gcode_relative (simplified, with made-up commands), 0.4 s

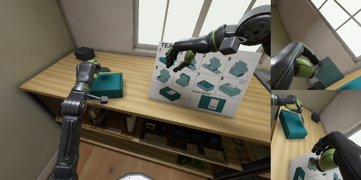R 455 -163 1097, 19 19 -96, 66 70 27, 13, tips 15 33 124, 21 61 125, 4 61 125, -13 62 122, -27 64 109. L 565 161 1033, 92 -12 -37, -37 5 -93, 0, tips 17 -43 123, 22 -53 125, 9 -52 125, -12 -44 120, -27 -49 109. Base. Camera 103 -5 1320, 72 -3 -70, -4 -100 0

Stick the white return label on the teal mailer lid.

T2 G91 G1 X0.0 Y0.8 Z-0.9
T2 M100 (thumb) -1.3 0.4 0.2
T2 M100 (middle) 0.0 0.8 -1.0
T2 M100 (ring) 0.0 1.1 0.0
